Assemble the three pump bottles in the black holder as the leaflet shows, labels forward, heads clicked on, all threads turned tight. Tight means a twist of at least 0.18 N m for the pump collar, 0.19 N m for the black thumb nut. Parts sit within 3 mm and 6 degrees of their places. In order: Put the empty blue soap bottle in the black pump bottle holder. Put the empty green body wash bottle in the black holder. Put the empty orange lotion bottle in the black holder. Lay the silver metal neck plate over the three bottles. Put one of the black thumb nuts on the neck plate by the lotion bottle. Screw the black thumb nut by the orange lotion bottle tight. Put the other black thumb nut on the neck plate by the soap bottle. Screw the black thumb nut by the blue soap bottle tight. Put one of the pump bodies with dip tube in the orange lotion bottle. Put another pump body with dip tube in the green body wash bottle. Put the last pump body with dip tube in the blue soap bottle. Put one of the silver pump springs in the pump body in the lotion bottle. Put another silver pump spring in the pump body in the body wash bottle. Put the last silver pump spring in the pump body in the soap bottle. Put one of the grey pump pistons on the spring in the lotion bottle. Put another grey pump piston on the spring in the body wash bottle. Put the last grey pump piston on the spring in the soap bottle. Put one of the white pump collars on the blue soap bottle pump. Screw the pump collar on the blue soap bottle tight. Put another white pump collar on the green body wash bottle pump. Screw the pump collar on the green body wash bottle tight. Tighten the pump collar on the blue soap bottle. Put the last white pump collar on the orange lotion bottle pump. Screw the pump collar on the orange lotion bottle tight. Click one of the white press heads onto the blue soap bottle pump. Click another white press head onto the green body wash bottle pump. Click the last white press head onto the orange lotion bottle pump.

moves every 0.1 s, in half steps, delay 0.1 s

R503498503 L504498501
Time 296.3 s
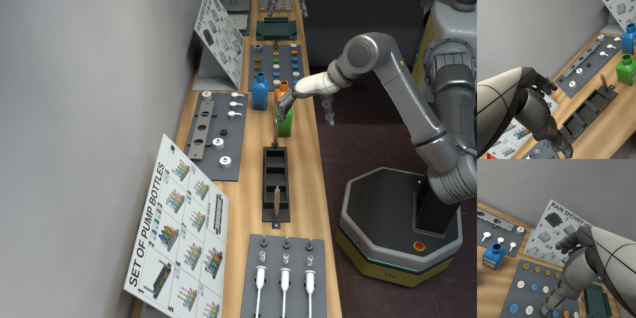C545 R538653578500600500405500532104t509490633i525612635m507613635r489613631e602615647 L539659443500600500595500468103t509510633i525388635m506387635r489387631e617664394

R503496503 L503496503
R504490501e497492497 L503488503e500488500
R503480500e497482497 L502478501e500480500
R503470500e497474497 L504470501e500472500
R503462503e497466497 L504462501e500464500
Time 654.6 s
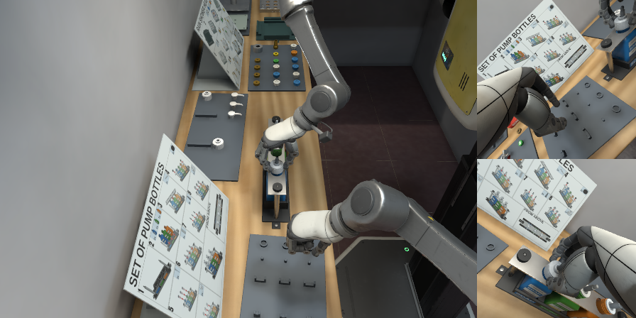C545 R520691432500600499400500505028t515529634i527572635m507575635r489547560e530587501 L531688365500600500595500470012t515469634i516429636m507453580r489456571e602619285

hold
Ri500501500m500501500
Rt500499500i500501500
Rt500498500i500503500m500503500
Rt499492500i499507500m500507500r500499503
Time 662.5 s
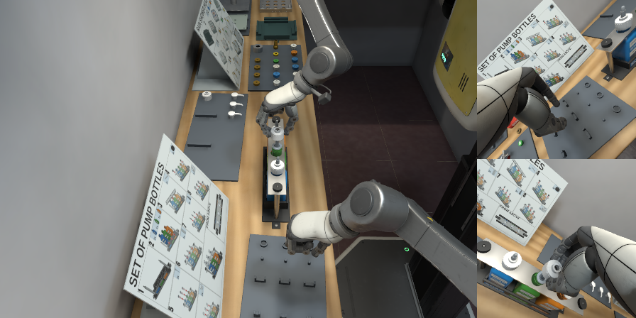C545 R521678452500600501401500489029t515528634i525574635m507573635r489547560e537576527 L531688365500600500595500470012t515469634i516429636m507453580r489456571e602619285

R502496504497396500500t500512497e537474574
R502498504497396500500t500512497
R500498503498396499500t500512497
R499498502498396499500t500512497
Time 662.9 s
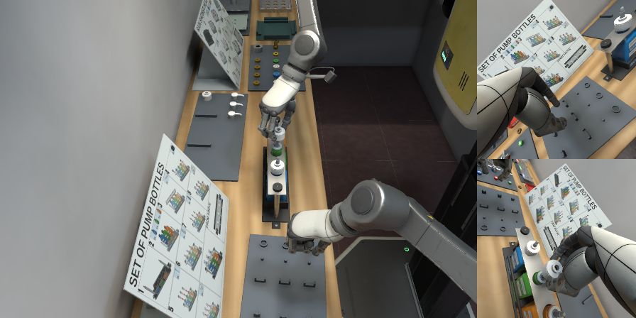C545 R521678452499600502437501422029t515528634i525574635m507573635r489547560e544571538 L531688365500600500595500470012t515469634i516429636m507453580r489456571e602619285

R500496503497396497500t500512497
R500496503497398497500t500512497e492500485
R500498503500398497500t500512497
R502498504501396498500t500512497
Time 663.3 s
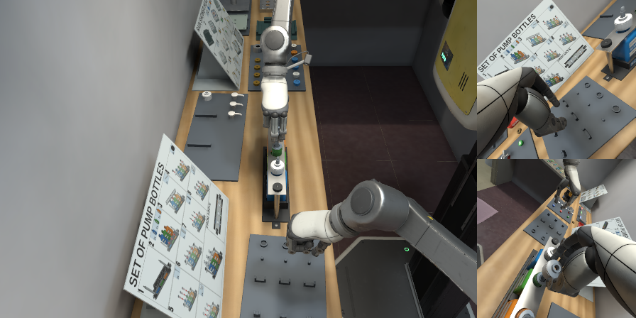C545 R521678451499600500500500400029t515528634i525574635m507573635r489547560e543569537 L531688365500600500595500470012t515469634i516429636m507453580r489456571e602619285

R502496501500396497500t500512497
R502498501500398497500t500512497
R502498501501398498500t500512497
R503498503503396500500t500512497i500493499m500495498
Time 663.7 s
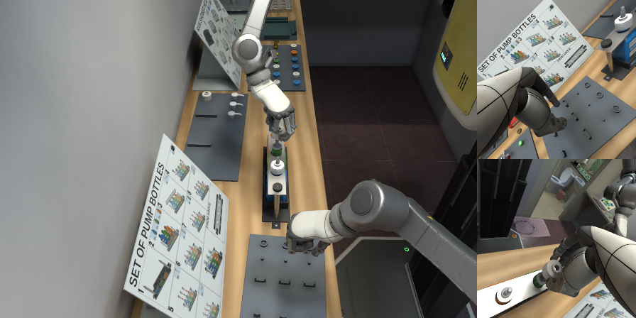C545 R521678451499600499571500429029t515528634i525574635m507573635r489547560e537572525 L531688365500600500595500470012t515469634i516429636m507453580r489456571e602619285

R502498501503396500500t500512497
R502498501503396500500t500512497
R502498501504398498500t500512497
R503498503503398500500t500512497e492496404
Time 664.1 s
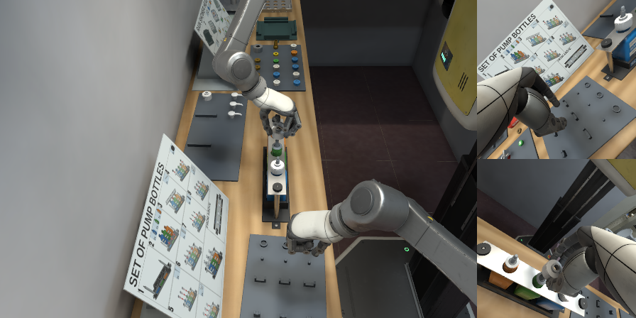C545 R521678452499600499600501500029t515528634i526574636m507573634r489547560e532574506 L531688365500600500595500470012t515469634i516429636m507453580r489456571e602619285

R503496503503396500500t500512497
R503496503503396500500t500512497
R502496501503396500500t500512497
R500498503503396503500t500512497e512468434
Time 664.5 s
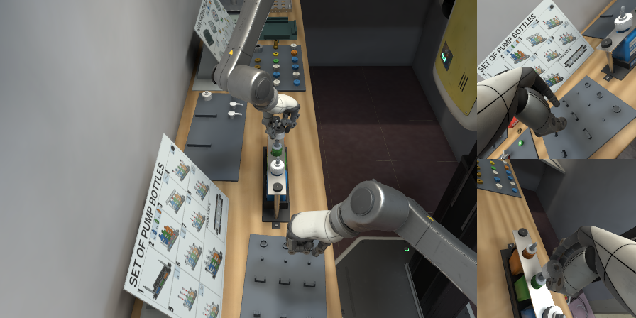C545 R522678452500600499571500570029t515528634i526574636m507573634r489547560e532571489 L531688365500600500595500470012t515469634i516429636m507453580r489456571e602619285

R502498504502396501500t500512497
R502496504502396501500t500512497
R502496501502420501500t500512497i498493498e515466460
R502496501502462501500t500512497
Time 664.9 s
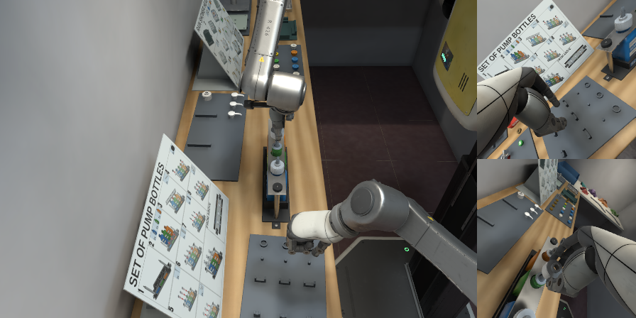C545 R521678452500600500498500600029t515528634i526574635m507573634r489547560e535561477 L531688365500600500595500470012t515469634i516429636m507453580r489456571e602619285

Rt500512497
Rt500512497m500496499
Rt500512497
R503504500t500512497
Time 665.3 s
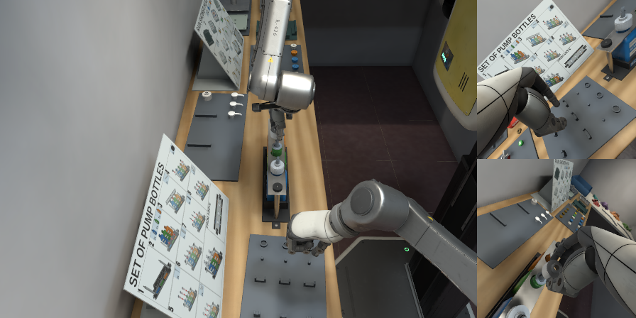C545 R521678452500600500494500600029t515528634i525574635m507573635r489547560e536560476 L531688365500600500595500470012t515469634i516429636m507453580r489456571e602619285

R504512495t500512497
R503520497t500512497
R503526500t500512497e490534502
R503530503498500499500t500512497e487544512
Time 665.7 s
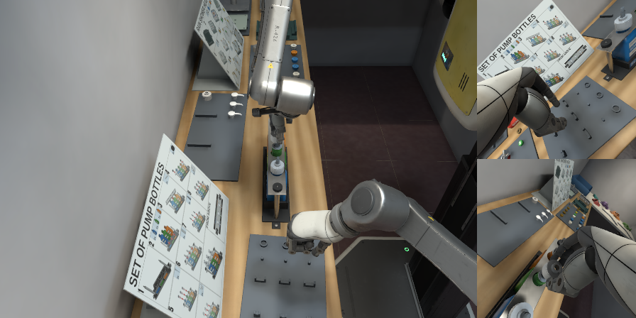C545 R521681451500600500494500600029t515528634i525574635m507573635r489547560e535563474 L531688365500600500595500470012t515469634i516429636m507453580r489456571e602619285

R502532504t500512497e488546511
R502530504500500500500t500512497e491542508
R503526503t500512497e493534505
R504518501t500512497e496524502
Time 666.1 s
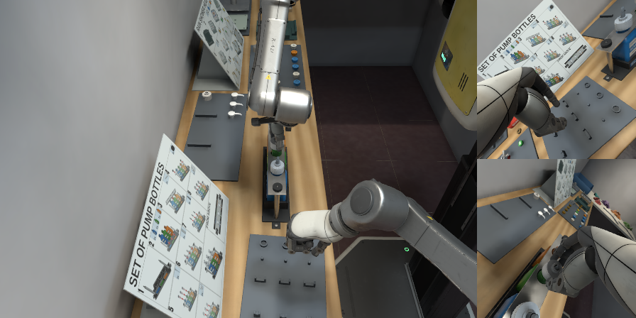C545 R521688451501600500494500600029t515528634i525575635m507573635r489547560e533573477 L531688365500600500595500470012t515469634i516429636m507453580r489456571e602619285

R503510500t499511498e497518500
Rt499511498
Rt499511498
Rt499511497m500495498
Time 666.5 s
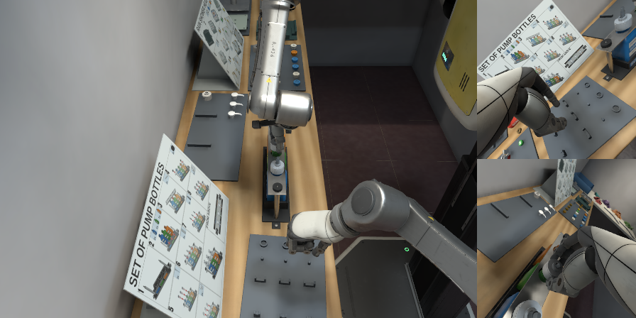C545 R521689451500600500494500600029t515529634i525575635m507573635r489547560e532574478 L531688365500600500595500470012t515469634i516429636m507453580r489456571e602619285

Rt499511497
Rt499511498
Rt499511498
Rt499511498
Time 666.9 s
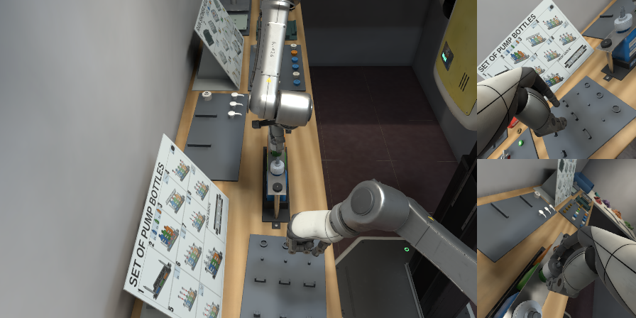C545 R521689451500600500494500600029t515529633i525575635m507573634r489547560e532574478 L531688365500600500595500470012t515469634i516429636m507453580r489456571e602619285

Rt499511498
R503504503t499511498
Rt499511498
Rt499512497
